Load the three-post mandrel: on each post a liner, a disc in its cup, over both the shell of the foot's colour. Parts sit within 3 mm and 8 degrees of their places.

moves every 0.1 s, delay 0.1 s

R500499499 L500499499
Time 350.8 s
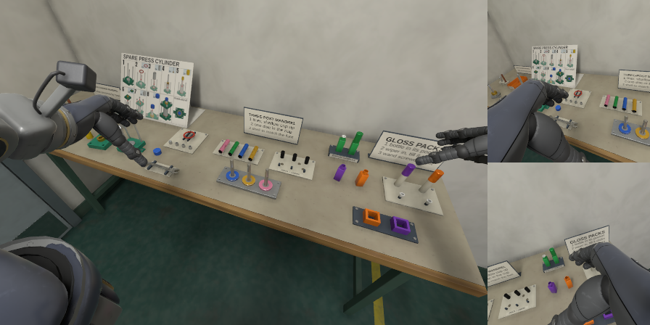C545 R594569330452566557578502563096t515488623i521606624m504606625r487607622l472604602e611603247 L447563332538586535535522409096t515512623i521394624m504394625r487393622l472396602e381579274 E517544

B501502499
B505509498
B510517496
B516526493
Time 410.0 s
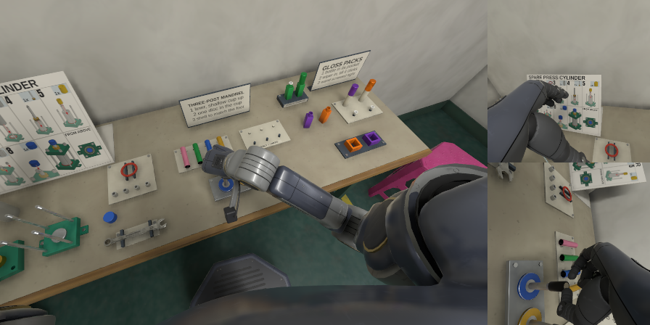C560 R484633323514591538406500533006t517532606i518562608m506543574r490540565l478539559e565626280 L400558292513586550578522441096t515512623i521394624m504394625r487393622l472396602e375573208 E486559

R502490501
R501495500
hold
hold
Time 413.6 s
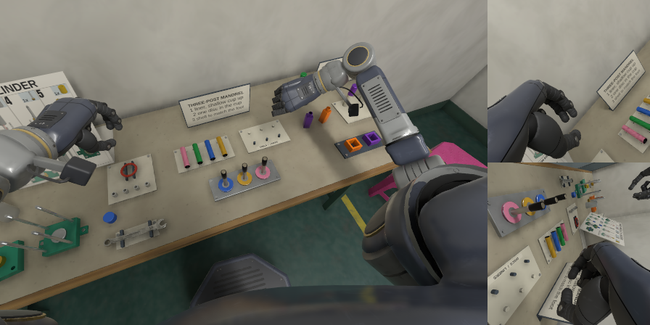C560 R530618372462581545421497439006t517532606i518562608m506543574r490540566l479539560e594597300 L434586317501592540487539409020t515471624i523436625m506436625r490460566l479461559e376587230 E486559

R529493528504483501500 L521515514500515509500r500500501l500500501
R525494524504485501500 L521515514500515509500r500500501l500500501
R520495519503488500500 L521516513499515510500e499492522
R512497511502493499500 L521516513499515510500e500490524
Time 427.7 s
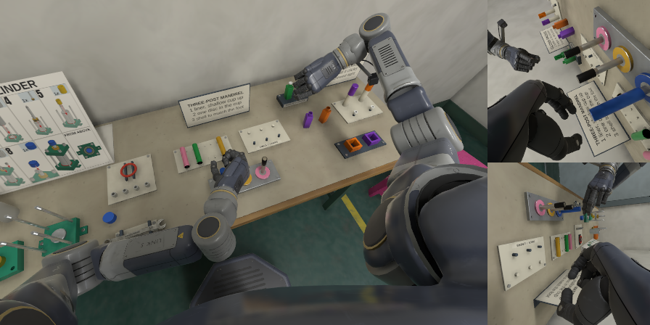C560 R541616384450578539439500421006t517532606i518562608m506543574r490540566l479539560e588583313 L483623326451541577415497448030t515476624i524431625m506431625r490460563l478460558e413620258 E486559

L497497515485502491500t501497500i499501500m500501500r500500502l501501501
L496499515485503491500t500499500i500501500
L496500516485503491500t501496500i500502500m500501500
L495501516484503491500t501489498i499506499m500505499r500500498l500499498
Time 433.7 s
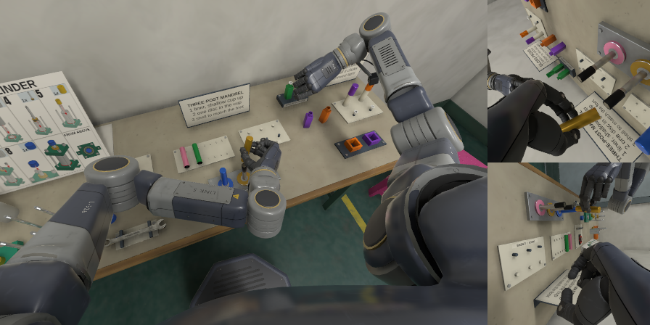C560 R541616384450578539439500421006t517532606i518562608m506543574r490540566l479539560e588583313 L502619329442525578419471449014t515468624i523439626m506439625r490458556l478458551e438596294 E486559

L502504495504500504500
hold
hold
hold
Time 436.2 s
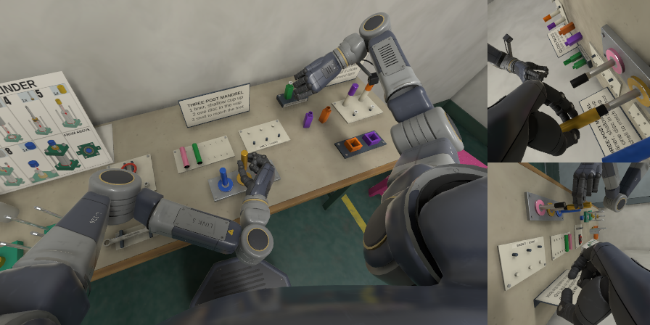C560 R541616384450578539439500421006t517532606i518562608m506543574r490540566l479539560e588583313 L500630325446520582417501445014t514468624i523439626m507439625r490457556l478458551e432602289 E486559

L500521499e502507495
L499520499500500499500e502506496
L499516499
L499512499t502485495i499509497m499507497
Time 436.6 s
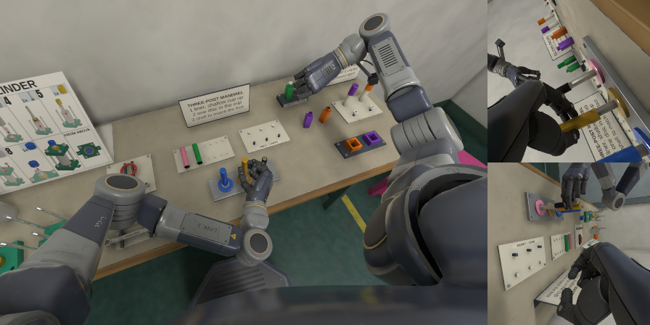C560 R541616384450578539439500421006t517532606i518562608m506543574r490540566l479539560e588583313 L500638326446520582417501445014t514468624i523439626m507438625r490457556l478458551e433605287 E486559

L500507498500500500500t501495499i500503499m500502499
L500503499t500501500i500499500m500499500
L499501499t500502500i499498500m500498500
Lt500503500i499496500m500497500
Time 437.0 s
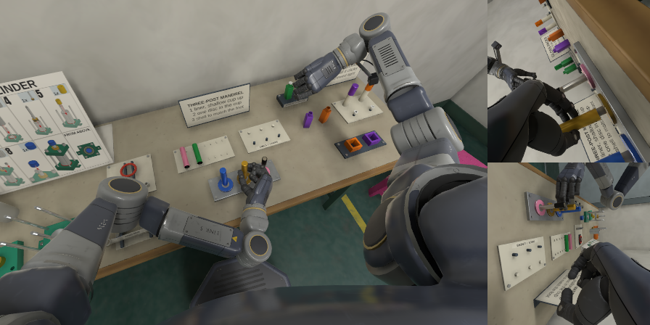C560 R541616384450578539439500421006t517532606i518562608m506543574r490540566l479539560e588583313 L500641326446520582417501445017t514469624i524438626m507437625r490457556l478458551e434606286 E486559

Lt500504500i500496500m500496500
Lt501506500i500493500m500494500r500502503l501502502
L500498499t501504500r500503504l501503504
L500486499r500501505l500502504
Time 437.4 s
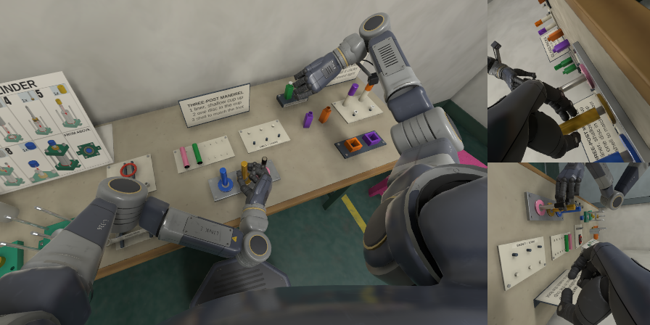C560 R541616384450578539439500421006t517532606i518562608m506543574r490540566l479539560e588583313 L500641325446520582417501445027t514474624i523432626m506432625r490458557l478459552e434606286 E486559

L499470499i500499499r500501503l500501503
L493463501496501498500r500500502
L487463504492501495500r500500502l500500502e476483507
L482471507488502493500r500500502
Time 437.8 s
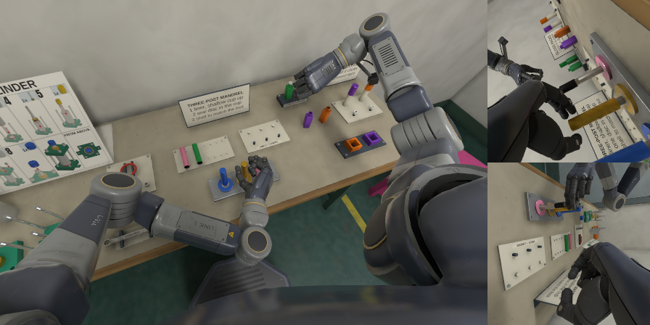C560 R541616384450578539439500421006t517532606i518562608m506543574r490540566l479539560e588583313 L498628326447525581416501446030t514475624i523430625m506430625r490459561l478461556e427600289 E486559

L479482509486503493500r500500502
L477490509485503492500r500500502l501500502
L477494508485502491500t501498500i501501500m500503500r500500503l501501503
L477496508485502491500t501496500i501503500m500504500
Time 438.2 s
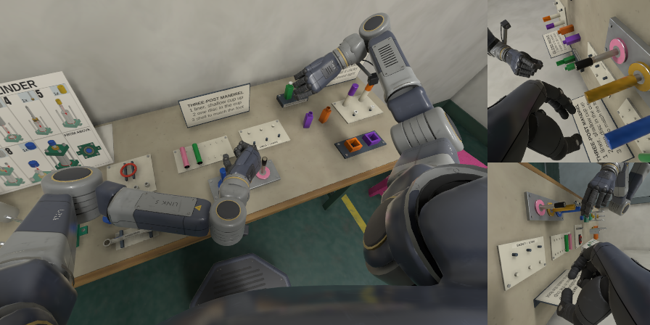C560 R541616384450578538439500421006t517532606i518562608m506543574r490540566l479539560e588583313 L489622330455548575414499449030t514476624i523430625m506430625r490459564l478460558e410595285 E486559

L477498509484503492500i500504500
L477500509484503492500t500498500i499500500
L477502509485503491500t500493498i499503499m500504498r500500499l500499499e469481483
L477503510484502491500t500499500i500499500m500501500r500501500l500499500
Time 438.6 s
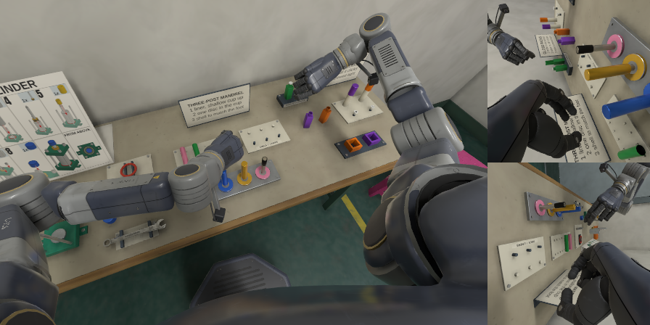C560 R541616384450578538439500421006t517532606i518562608m506543574r490540566l479539560e588583313 L480623334465570563412499453023t515472624i523433625m506434625r490459566l479461560e395588278 E486559

L477504510484502491500t500494499i500503500m500504499r500500499l500500499
L477506509484503491500t501490497i500505499m500505498r500500497l500500497
L477508509484503491500t500503501i500501501m500498501r500500501l500500501
L477510509484503492500m500496501l500500501
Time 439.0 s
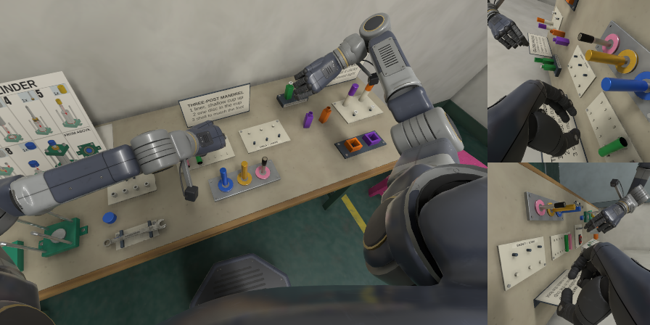C560 R541616384450578539439500421006t517532606i518562608m506543574r490540566l479539560e588583313 L470626338478587545410499457011t516463622i523437624m506439624r490460564l478461558e386579272 E486559

L477512509484503492500r500500502
L477515509484502491500
L477517510484502491500
L478519510484503491500
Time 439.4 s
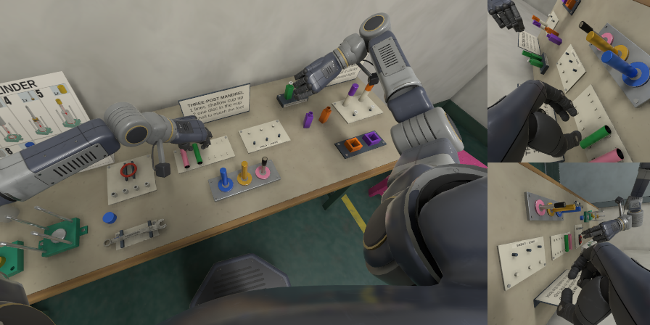C560 R541616384450578539439500421006t517532606i518562608m506543574r490540566l479539560e588583313 L459633343493598520408501460022t515472625i523435626m506434625r490460566l478461559e384577269 E486559

L479520509485503491500
L479521509485503491500
L478522509485503492500
L481519508487503493500e517508517
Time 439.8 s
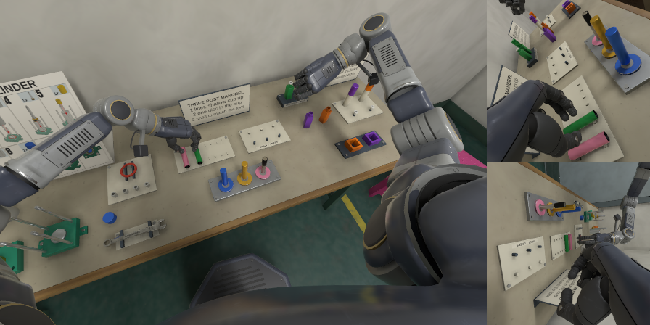C560 R542616383451578539439500421006t517532606i518562608m506543574r490540566l479539560e588583313 L450643347507600496407505464023t515472625i523435626m506434625r490460566l478461559e389585272 E486559

L486514506490502494500e516504517
L491508503494501497500
hold
hold
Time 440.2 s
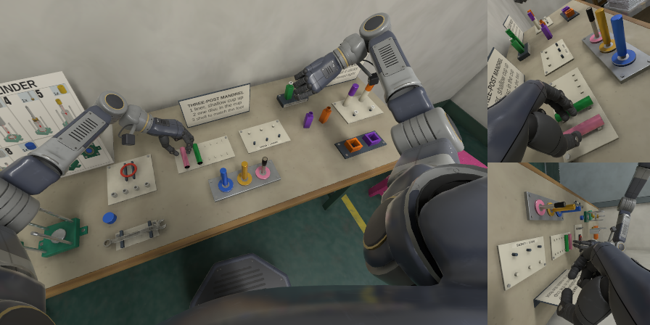C560 R542616383451578539439500421006t517532606i518562608m506543574r490540566l479539560e588584313 L446647348513598486406507465023t515472625i523435626m506434625r490460566l478461559e393586276 E486559

hold
hold
L500507499
L500514499
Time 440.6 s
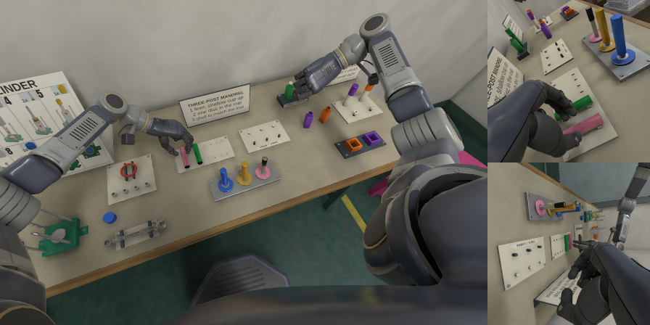C560 R542616383450578539439500421006t517532606i518562608m506543574r490540566l479539560e588584313 L446647348512598486406507465023t515472625i523435626m506434625r490460566l478461559e394586277 E486559

L500514499
L500511499t500495500i500506500m500504500
L500507499t500494500m500505500
L500504499t500494500i500507500m500505500
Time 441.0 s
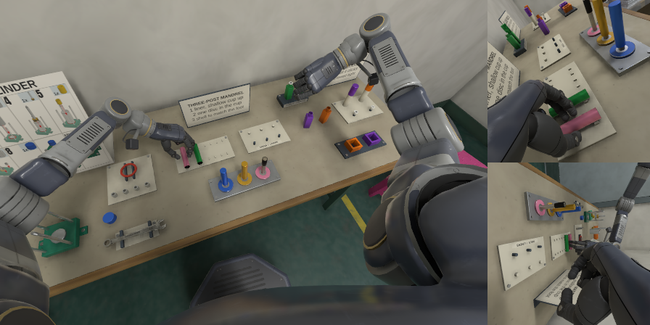C560 R542616383450578539439500421006t517532606i518562608m506543574r490540566l479539560e588583313 L446654348512598486407507465017t515469625i524437626m506437625r490460566l478461559e396589277 E486559

Lt500499500i500503499m500501500
L499501498t501491497i499507497m500503498r500500499l501500499
Lt501483494i498510496m499507497r500500497l501500497
Lt502477492i498513496m499509496
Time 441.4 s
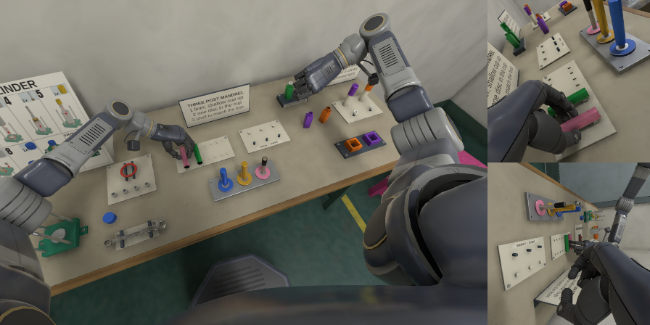C560 R541616383450578539439500421006t517532606i518562608m506543574r490540566l479539560e588584313 L446654349512598486407507465015t515468625i524438626m507438625r490460565l479461559e396589277 E486559

L499498499t502479492m499509496r500500497
L501488498501500500500i498513496r500500497l501500498
L504476498502500501500l501500498e491487499
L513470496507500505500m500509496r500500497l500500498
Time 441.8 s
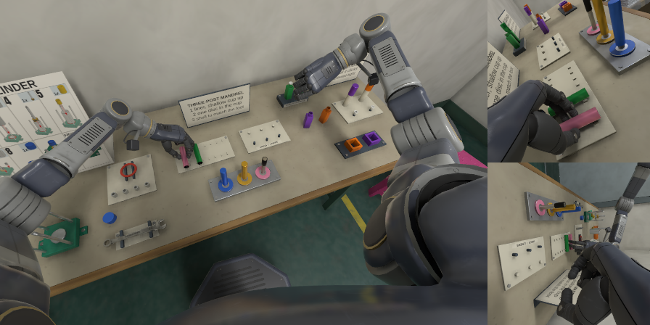C560 R542616383450578538439500421006t517532606i518562608m506543574r490540566l479539560e588584313 L446651348512598487407507465014t515467624i524439626m506438625r491460562l479461556e393587276 E486559

L523469493511500509500r499500497l500500498
L529471491513500510500
L530474491514500510500r500499497l500499498
L530476491514500510500e496471507
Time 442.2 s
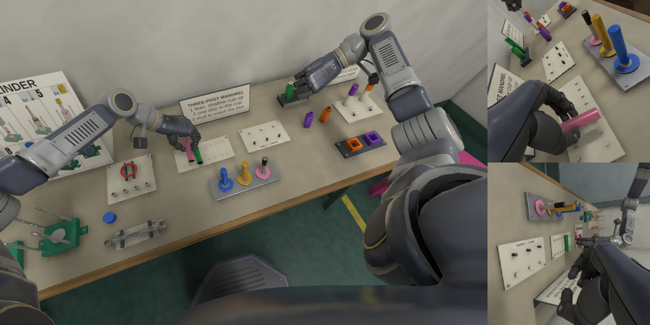C560 R542615383450578539439500421006t517532606i518562608m506543574r490540566l479539560e588583313 L458636346496600507406499466014t515467624i524439626m506438625r490460558l479460553e388577275 E486559

L530477491514500510500
L530479490514500510500r499499499l500499499
L529481490514500510500
L529483491514500510500
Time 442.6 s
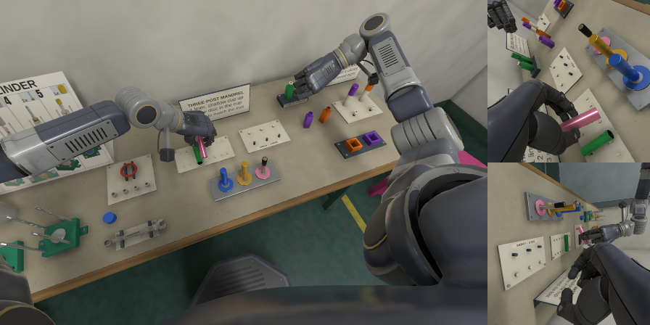C560 R541616383450578538439500421006t517532606i518562608m506543574r490540566l479539560e588583313 L469628344482595525407492465014t515467624i524439626m506438625r490459557l479459552e390564281 E486559

L529485491514500511500i498513495r500498499l500499499
L529488491514500511500
L529490492514499510500
L529491492514499510500e537495525
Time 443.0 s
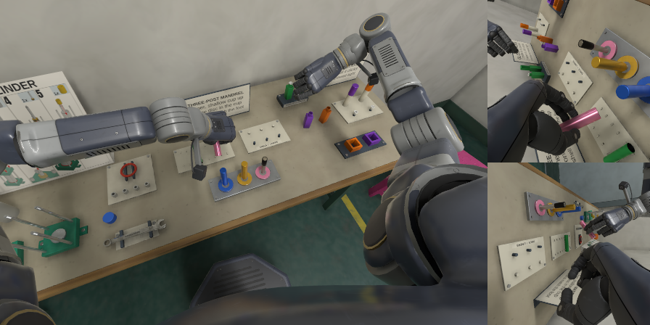C560 R541616383450578539439500421006t517532606i518562608m506543574r490540566l479539560e588583313 L482622341468583545408484463014t515467624i524439626m506438625r490457556l478458551e402560291 E486559

Re499498501 L529492492514500510500
L528493492514500511500
L528494491514500511500
L528495491514500511500
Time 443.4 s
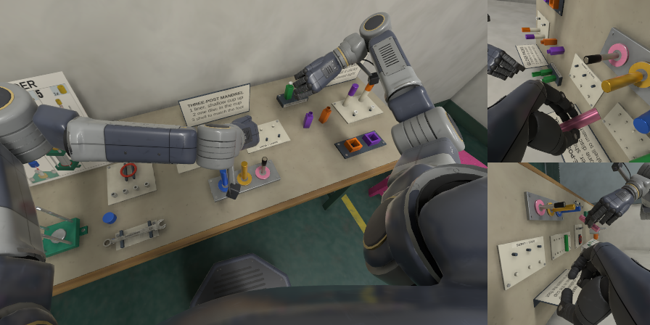C560 R541616383451578539439500421006t517532606i518562608m506543574r490540566l479539560e588583313 L494618338455566561412478458014t514467624i524439626m506438625r490457556l478458551e421558301 E486559

L528495492514500511500
L528498492514500510500
L528502492515500510500
L528508492514500511500
